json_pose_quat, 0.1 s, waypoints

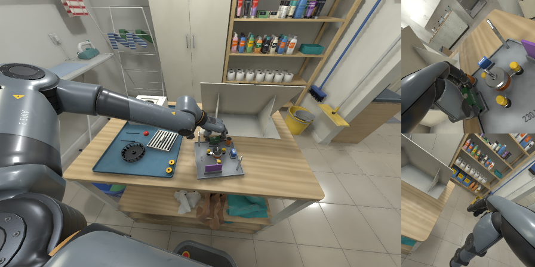R 380 -419 372, 1 0 -100, 100 1 1, 96, tips 17 -13 122, 29 106 123, 6 107 125, -18 107 121. L 548 62 57, 19 -1 -98, -34 94 -7, 39, tips 17 -18 124, 26 -73 125, 6 -74 125, -14 -43 56. Base. Head 15 45. Camera 128 20 511, 68 18 -71, 25 -97 0
{"right": {"position": [0.380, -0.419, 0.372], "rotation": [0.003, 0.705, 0.709, 0.003], "gripper": 0.096, "thumb": [0.017, -0.013, 0.122], "index": [0.029, 0.106, 0.123], "middle": [0.006, 0.107, 0.125], "ring": [-0.018, 0.107, 0.121]}, "left": {"position": [0.548, 0.062, 0.057], "rotation": [0.095, -0.174, 0.980, -0.020], "gripper": 0.039, "thumb": [0.017, -0.018, 0.124], "index": [0.026, -0.073, 0.125], "middle": [0.006, -0.074, 0.125], "ring": [-0.014, -0.043, 0.056]}, "base": [0.000, 0.000, 0.000], "head": [0.254, 0.790]}

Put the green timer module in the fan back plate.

{"right": {"position": [0.380, -0.419, 0.371], "index": [0.029, 0.106, 0.124]}, "left": {"position": [0.549, 0.061, 0.056], "rotation": [0.117, -0.168, 0.978, -0.027], "gripper": 0.025, "thumb": [0.019, -0.036, 0.121], "index": [0.025, -0.064, 0.124], "middle": [0.006, -0.066, 0.122]}}
